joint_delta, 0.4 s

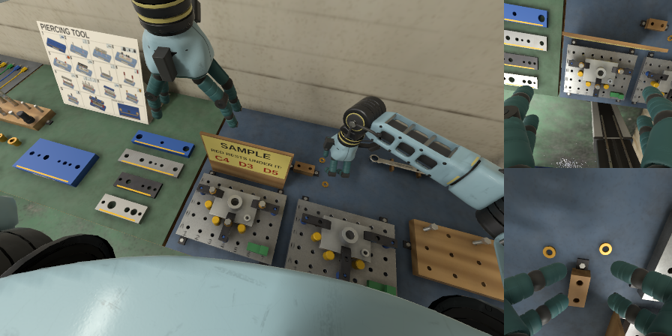R joints 57 42 -74 92 -113 85 45, 482 -192 84, -2 1 -100, -100 -5 1, 39, tips 18 -26 111, 19 29 113, -19 28 112, -19 -28 112. L joints 116 48 -87 119 116 -101 164, 363 142 396, 0 0 -100, 0 -100 0, 112, tips 19 66 131, 19 -66 131, -19 -66 131, -19 66 131. Torso joints 831. Base. Camera 119 10 653, 48 7 -87, 15 -99 0

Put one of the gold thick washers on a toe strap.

R508372485215489415321494t500503498i500494496m500494496r500506496 L500501500501501500501500 B500500500
